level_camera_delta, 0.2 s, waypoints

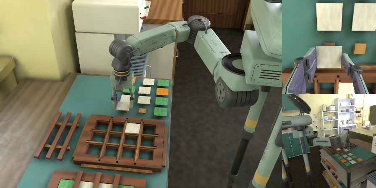R -71 735 918, 0 100 0, 99 0 -12, 54. Base. Camera 1557, 0 60 80, 100 0 0

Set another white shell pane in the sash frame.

R486497420501501500498 B500501500
